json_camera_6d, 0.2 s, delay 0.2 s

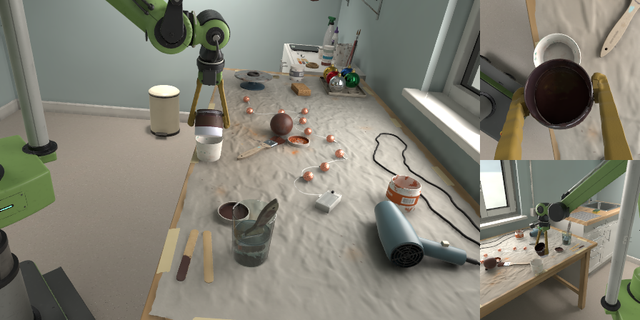R -86 -106 1019, -8 78 62, 100 6 5, 82. Camera 530, 7 -88 -48
{"arm": {"position": [-0.086, -0.106, 1.019], "rotation": [-0.002, -0.617, 0.787, 0.997, 0.059, 0.049], "gripper": 0.082}}

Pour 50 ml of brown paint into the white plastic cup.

{"arm": {"position": [-0.086, -0.106, 1.019], "rotation": [-0.002, -0.617, 0.787, 0.997, 0.059, 0.049], "gripper": 0.076}}
